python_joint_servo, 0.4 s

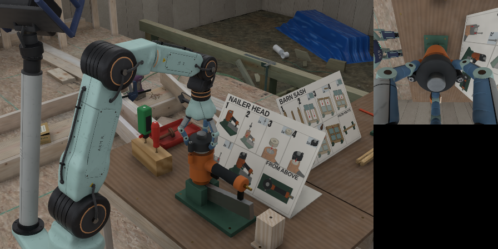R joints -10 3 99 -2 67 36, 420 66 243, 1 0 -100, 90 -43 1, 74, tips 0 -43 146, 39 22 146, -40 23 146. Torso joints 152. Base. Camera -374 -888 971, 54 70 -48, 79 -61 -1
arm.servo_j([-0.167, 0.048, 1.722, -0.039, 1.170, 0.623])
arm.gripper.move(0.074)
arm.move_thumb(0.000, -0.043, 0.146)
arm.move_index(0.039, 0.022, 0.146)
arm.move_middle(-0.040, 0.023, 0.146)
torso.move(0.152)
base.move(0.000, 0.000, 0.000)

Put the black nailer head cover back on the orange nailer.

arm.servo_j([-0.164, 0.055, 1.740, -0.039, 1.144, 0.621])
arm.gripper.move(0.059)
arm.move_thumb(0.000, -0.027, 0.142)
arm.move_index(0.018, 0.010, 0.141)
arm.move_middle(-0.018, 0.011, 0.141)
